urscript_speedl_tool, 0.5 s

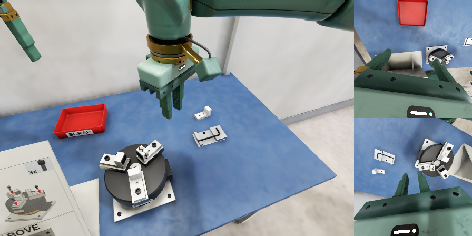R -10 248 257, 1 100 0, -62 0 -79, 25. L -346 153 315, 0 100 0, 100 0 -1, 110. Base. Camera 510, 0 74 68, 100 0 0

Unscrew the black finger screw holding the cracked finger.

speedl(in_tool([-0.029, 0.032, 0.063, 0.00, 0.00, 2.13]), a=5) # right
rq_move(198) # right
speedl(in_tool([0.000, 0.000, 0.000, 0.00, 0.00, 0.00]), a=5) # left
rq_move(0) # left
set_base([0.000, 0.000, 0.000])
